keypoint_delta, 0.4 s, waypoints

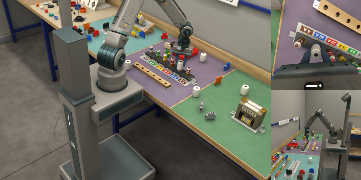R 292 886 1388, 0 100 0, -94 0 34, 36. Base. Camera 968, 2 62 79, 100 -3 0

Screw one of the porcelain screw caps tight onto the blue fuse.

R498501500465500475538501522 B500500500
